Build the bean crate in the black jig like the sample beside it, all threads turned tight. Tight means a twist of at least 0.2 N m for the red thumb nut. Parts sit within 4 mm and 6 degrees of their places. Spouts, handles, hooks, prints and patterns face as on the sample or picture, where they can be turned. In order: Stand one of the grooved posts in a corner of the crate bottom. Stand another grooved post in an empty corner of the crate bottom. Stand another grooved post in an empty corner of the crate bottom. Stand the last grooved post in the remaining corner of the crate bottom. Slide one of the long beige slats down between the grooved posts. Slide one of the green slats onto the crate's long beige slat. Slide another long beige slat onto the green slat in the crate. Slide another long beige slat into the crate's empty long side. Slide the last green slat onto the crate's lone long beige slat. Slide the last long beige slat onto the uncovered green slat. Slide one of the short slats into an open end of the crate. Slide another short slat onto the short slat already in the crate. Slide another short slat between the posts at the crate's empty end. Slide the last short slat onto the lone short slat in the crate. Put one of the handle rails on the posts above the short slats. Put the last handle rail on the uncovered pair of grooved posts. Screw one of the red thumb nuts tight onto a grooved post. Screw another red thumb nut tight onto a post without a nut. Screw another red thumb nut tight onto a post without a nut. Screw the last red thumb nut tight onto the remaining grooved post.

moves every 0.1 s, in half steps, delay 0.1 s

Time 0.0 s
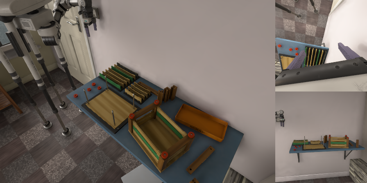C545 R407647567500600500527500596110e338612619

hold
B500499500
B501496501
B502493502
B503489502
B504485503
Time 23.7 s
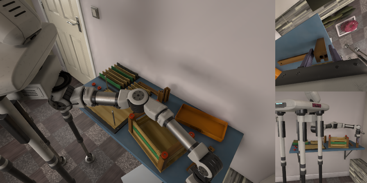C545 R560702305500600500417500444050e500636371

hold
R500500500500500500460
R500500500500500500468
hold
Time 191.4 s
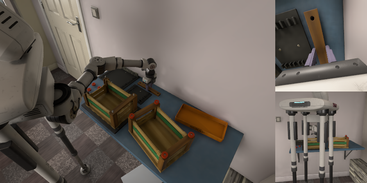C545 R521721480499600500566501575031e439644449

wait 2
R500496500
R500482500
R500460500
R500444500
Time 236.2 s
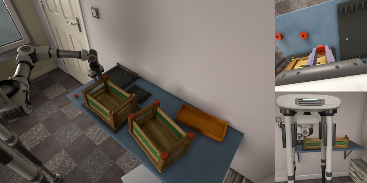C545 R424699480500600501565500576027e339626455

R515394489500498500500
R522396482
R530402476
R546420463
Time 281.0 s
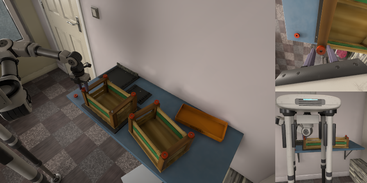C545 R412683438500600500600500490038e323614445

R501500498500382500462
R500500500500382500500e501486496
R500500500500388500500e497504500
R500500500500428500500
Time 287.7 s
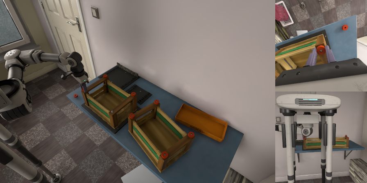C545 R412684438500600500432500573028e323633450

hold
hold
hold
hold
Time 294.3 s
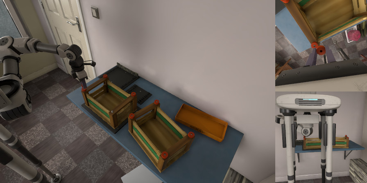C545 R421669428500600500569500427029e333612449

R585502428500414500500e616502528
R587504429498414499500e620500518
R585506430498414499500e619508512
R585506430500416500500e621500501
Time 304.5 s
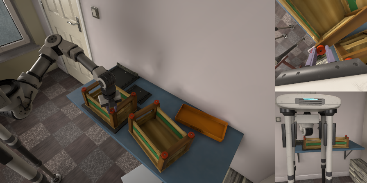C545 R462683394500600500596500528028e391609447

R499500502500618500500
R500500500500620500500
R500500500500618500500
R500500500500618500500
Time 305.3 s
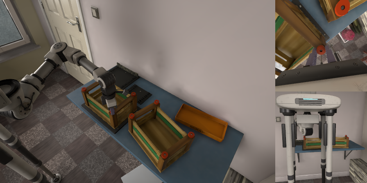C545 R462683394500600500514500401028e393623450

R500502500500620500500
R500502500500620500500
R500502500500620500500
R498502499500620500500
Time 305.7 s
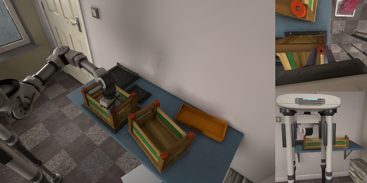C545 R462683394500600500434500425028e394628451

R498502499500618500500
R498502499500618500500
R498502499500620500500
R498502499500620500500
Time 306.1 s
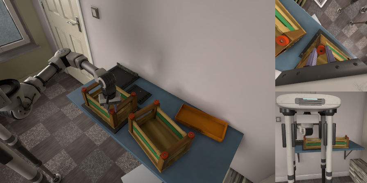C545 R462683394500600500400500501028e394632452

R498502499500620500500
R498502499498620499500e502524501
R498502499498620499500
R498502499500618500500
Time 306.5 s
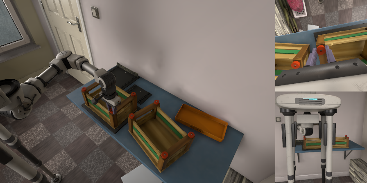C545 R462683394500600500436500577028e395636452

R498502499500618500500
R498502499500620500510
R497502500500620500500
R497502500500608500500e499516502
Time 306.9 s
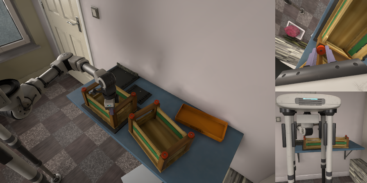C545 R462683394500600500517500599031e395638452

R498502499500566500500
R500500500500526500500
hold
hold
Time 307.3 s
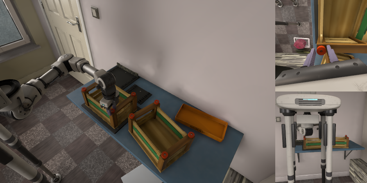C545 R462683394500600500545500589038e395640452

hold
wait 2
R500500500500492500500
R500500500500452500500
R500500500500408500500
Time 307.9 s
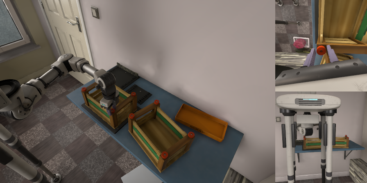C545 R462683394500600500533500595038e395639452

R500500500500386500500e501492498
R500500500500382500500
R500500497500382500500
R500500500500380500500
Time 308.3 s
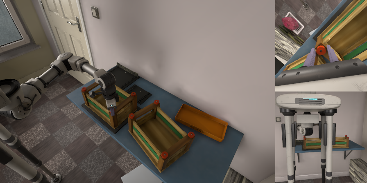C545 R462683394500600500452500588038e395637452

R500500500500380500500
R500500500500380500500
R500500500498382499500
R500500500498382499500
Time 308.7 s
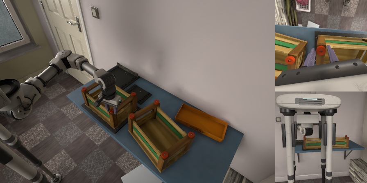C545 R462683394500600500402500520038e394633452

R500500500500380500500e497488500
R500500500499380502500
R500500500499382502500
R500498500500382500500
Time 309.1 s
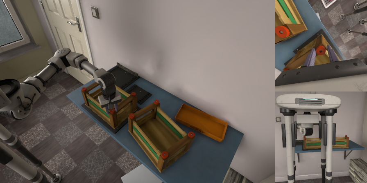C545 R462683394500600500421500439038e394630451

R500500500500380500500
R500500500500380500500
R502500501500380500500
R500500500500382500500e497480497
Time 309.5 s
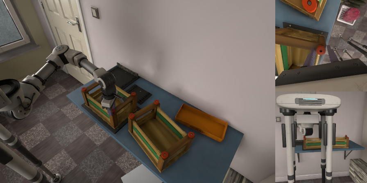C545 R462683394500600500495500400038e393624451

R500500500500382500500
R500500500500380500500
R500498500500380500500
R499500502500382500500
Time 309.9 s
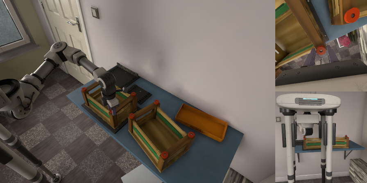C545 R462683394500600500573500431038e392619450

R500500500500382500500e495472493
R500500500500380500462
R500500500500380500500
R500498500500388500500
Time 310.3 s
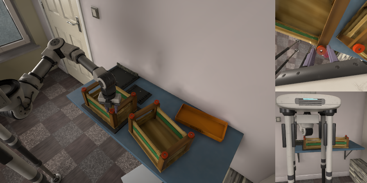C545 R462683394500600500599500511038e392612448

R500500500500430500500
R500500500500480500500
R498500499499544502500e501522508
R498500499500592500500
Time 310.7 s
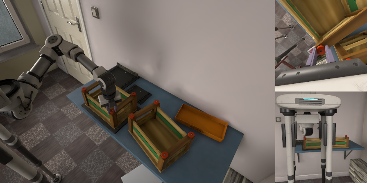C545 R462683394500600500596500529027e391611447

R498500499500614500500
R498500499500620500500
R498500499500620500500
R498500499500620500500
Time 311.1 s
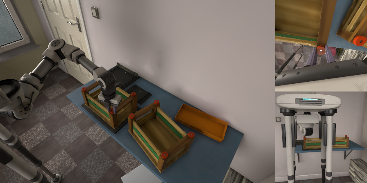C545 R462683394500600500586500448027e392617449

R498500499500620500500
R498500499500622500500e505534507
R498500499500622500500
R498502499500620500500
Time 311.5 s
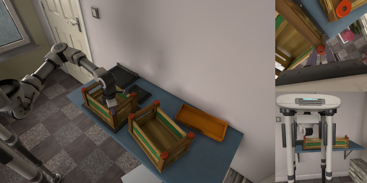C545 R462683394500600500516500401027e393624451

R497502500500620500500
R497502500501620498500
R497502500501620498500
R497502500500620500500
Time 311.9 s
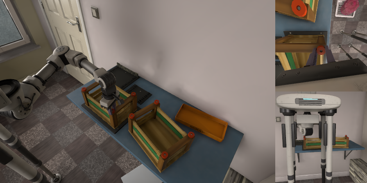C545 R462683394500600500436500423027e394628451

R497502500500620500500
R497502500500620500500e503528503
R497502500500620500500
R497502500500620500500
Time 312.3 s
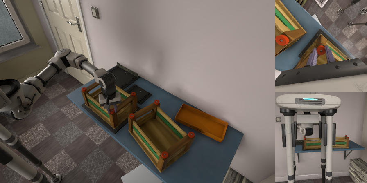C545 R462683394500600500400500499027e394633452

R499502502500620500500
R499502502500622500500
R500502500500620500500
R500502500500620500500
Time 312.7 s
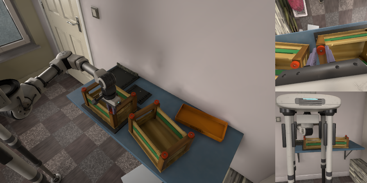C545 R462683394499600500434500575027e395636452

R500502500498620499500
R500502500498620499511
R500502500498620499500e499520502
R500502500498612499500
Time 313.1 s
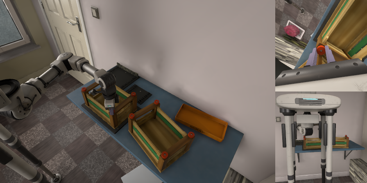C545 R462683394500600500514500599027e395639452

R498502499500572500500
R498502499500528500500
R500500500
R502500501498500499500
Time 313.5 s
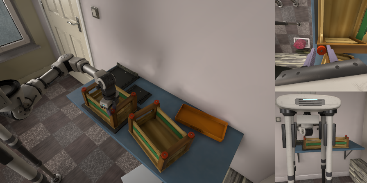C545 R462684394500600500545500589038e396640452

hold
hold
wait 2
R500500500500494500500
R500500500500458500500
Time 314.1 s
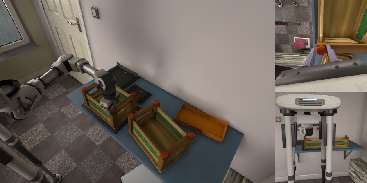C545 R462684394500600500544500590038e395640452

R500500500500416500500
R500500500500396500500e501490498
R500500500500392500500
R498500499499392502500
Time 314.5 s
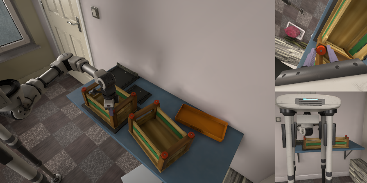C545 R462684394500600500478500598038e395638452

R500500500499392502462
R500498500500392500500e501492498
R500500500500400500500
R500500500500436500500
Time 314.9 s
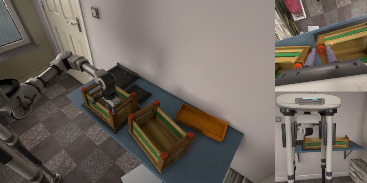C545 R462684394500600500417500555029e395636452

R499500502500480500500
R499500502500530500500
R499500502500568500500
R500500500500588500500
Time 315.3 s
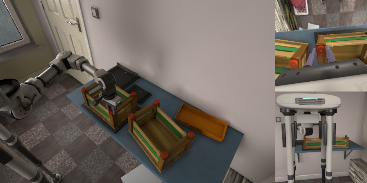C545 R462684394500600500424500565029e395636452

R500500500500590500500
R500500500500590500500
R500502500500584500500
R500502500500554500500
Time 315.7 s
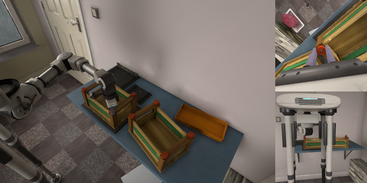C545 R462684394500600500478500597027e395638452

hold
hold
R500502500500502500500
hold
R500502500500502500514
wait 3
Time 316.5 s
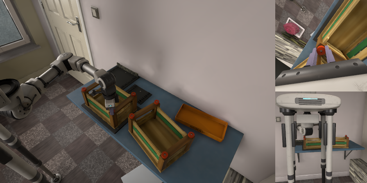C545 R462684394500600500486500599027e395638452

hold
hold
hold
hold
R500484500
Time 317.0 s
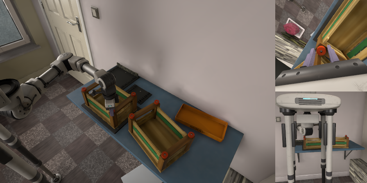C545 R462684394500600500487500599041e395638452

R498468499500500500529e498472499
R494444498e494446498
R487426497e487420494
R469420493e473424498
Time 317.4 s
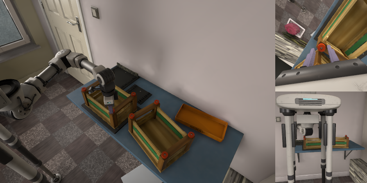C545 R461673393500600500487500599049e394628451

R455430489
R458450491
R471468494
R485486496
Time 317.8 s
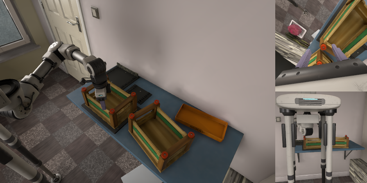C545 R453662391500600500487500599070e388620451

hold
R500500500
hold
hold
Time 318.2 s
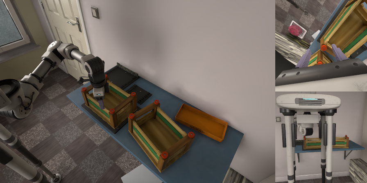C545 R452661391500600500487500599070e388620451

hold
hold
hold
hold
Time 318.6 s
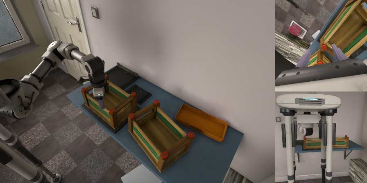C545 R452661391500600500487500599070e388620451

hold
hold
hold
hold
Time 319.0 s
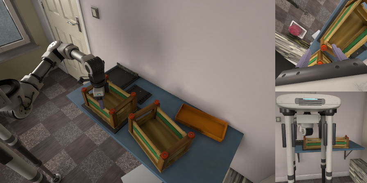C545 R452661391500600500487500599070e388620451

done
